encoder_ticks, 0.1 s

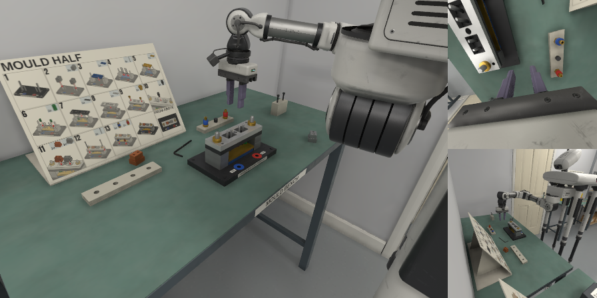R joints 79 95 -83 110 -82 95 -60, 664 -179 126, -1 1 -100, 100 5 -1, 32. Torso joints 676. Base. Camera 137 403 418, 60 -62 -51, -70 -71 4
2942,3128,1108,3305,1114,3133,1366,32,676,0,0,2048

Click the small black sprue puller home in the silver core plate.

2871,3116,1076,3194,1081,3115,1320,32,676,0,0,2048
